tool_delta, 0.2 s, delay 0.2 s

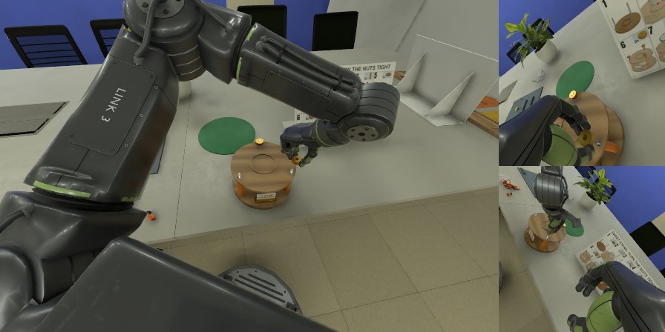R 436 166 191, 1 100 -3, -63 2 77, 36, tips 15 21 125, 23 72 125, 6 73 125, -10 40 66, -22 39 60. L 129 335 305, -1 100 -2, 52 -2 -86, 20, tips 15 -27 124, 24 -62 125, 7 -62 125, -11 -43 56, -22 -42 51. Base. Head 20 50. Camera 511, 0 77 64, 100 0 0

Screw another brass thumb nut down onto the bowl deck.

R500500500500500500501t500500500i500500500m500500500r500500499l500500500 L498497511503497500484t500489497i499505499m500507497r500500500l500500500 B500500500
